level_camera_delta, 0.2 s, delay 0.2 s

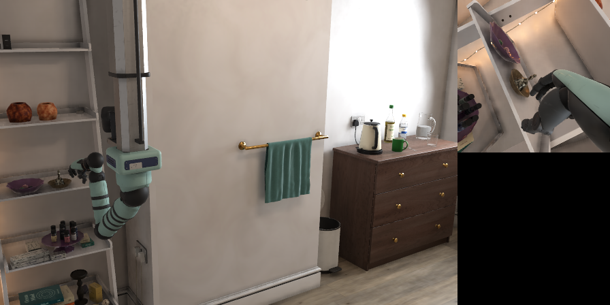R -738 705 2248, -14 83 54, -82 -40 40, 52, tips 15 13 124, 23 80 126, 5 80 125, -11 40 66, -27 38 60. Base. Camera 1703, 0 25 97, 100 -1 0

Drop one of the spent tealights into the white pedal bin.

R492477590489506483500t500501500i500499500m500500500r500500500l500500500 B500500500
